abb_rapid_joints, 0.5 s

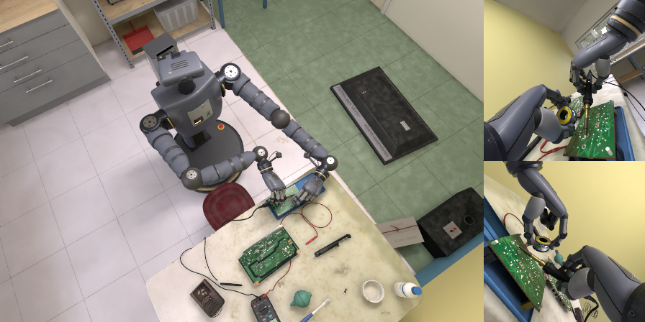R joints 94 4 -96 83 21 -93 68, 675 9 856, 52 -44 -73, 84 13 52, 14, tips 15 32 124, 22 61 126, 4 60 125, -13 59 121, -27 57 109. L joints 77 11 -30 18 116 -80 -81, 730 85 842, 11 -73 -68, -21 65 -73, 35, tips 16 -22 124, 23 -72 125, 7 -72 125, -10 -43 56, -22 -42 51. Torso joints 453. Base. Camera 862 -283 2137, -31 21 -93, 63 78 -4
T_ROB_R: MoveAbsJ [94.1,4.3,-95.7,82.7,20.7,-93.0,68.5], vmax, fine, tool0;
T_ROB_R: g_MoveTo 13.6;
T_ROB_R: Set_thumb [15.4,31.8,124.4];
T_ROB_R: Set_index [21.7,60.6,125.9];
T_ROB_R: Set_middle [4.1,60.2,124.7];
T_ROB_R: Set_ring [-12.5,59.1,121.4];
T_ROB_R: Set_little [-27.4,56.6,109.4];
T_ROB_L: MoveAbsJ [77.2,11.1,-30.1,18.1,115.5,-79.7,-81.4], vmax, fine, tool0;
T_ROB_L: g_MoveTo 34.6;
T_ROB_L: Set_thumb [15.9,-22.4,124.1];
T_ROB_L: Set_index [22.8,-71.7,124.8];
T_ROB_L: Set_middle [6.9,-72.3,124.8];
T_ROB_L: Set_ring [-10.2,-42.7,55.9];
T_ROB_L: Set_little [-22.1,-41.7,50.5];
Set_torso [453.0];
Set_base [0.0,0.0,0.0];

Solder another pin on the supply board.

T_ROB_R: MoveAbsJ [94.1,7.8,-95.7,86.1,20.4,-92.7,67.7], vmax, fine, tool0;
T_ROB_R: g_MoveTo 0.1;
T_ROB_R: Set_thumb [12.9,49.0,118.4];
T_ROB_R: Set_index [20.3,48.8,121.9];
T_ROB_R: Set_middle [4.5,55.2,122.3];
T_ROB_R: Set_ring [-12.4,57.7,121.0];
T_ROB_L: MoveAbsJ [73.7,11.6,-30.4,26.9,114.3,-74.8,-76.0], vmax, fine, tool0;
T_ROB_L: g_MoveTo 19.8;
T_ROB_L: Set_thumb [16.7,-38.4,120.2];
T_ROB_L: Set_index [21.9,-65.2,123.4];
T_ROB_L: Set_middle [6.4,-63.8,122.8];
T_ROB_L: Set_ring [-10.3,-42.8,55.8];
T_ROB_L: Set_little [-21.5,-41.3,50.8];
